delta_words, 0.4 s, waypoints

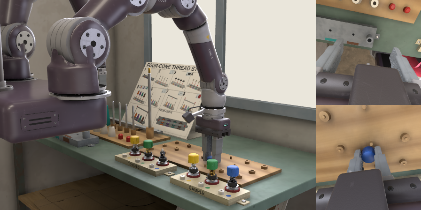R 157 357 1146, -1 100 0, 64 1 -76, 26. L -232 195 1446, 0 100 0, 65 0 -76, 94. Base. Camera 385, 0 17 99, 100 1 0

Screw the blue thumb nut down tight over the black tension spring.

R left 26 up 31 near 4 ccw 5 close 25 L right 0 tipaway 0 B500500500
